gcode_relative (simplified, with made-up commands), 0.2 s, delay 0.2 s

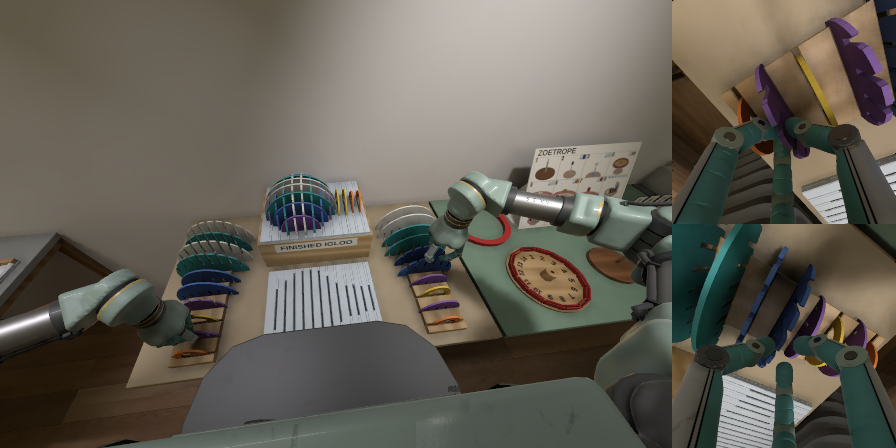R 432 -342 125, -1 0 -100, -100 0 1, 22, tips 0 -19 146, 16 10 146, -16 10 146. L 306 348 67, 0 0 -100, 100 0 0, 0, tips 0 9 145, 5 -5 144, -5 -5 144. Base. Camera 103 -9 683, 65 -8 -75, -11 -99 0

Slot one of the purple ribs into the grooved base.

T1 G91 G1 X0.0 Y0.0 Z0.0 A0.0 B0.0 C0.0 S22.1
T2 G91 G1 X0.5 Y-0.9 Z21.8 A0.0 B0.0 C-0.8 S39.5
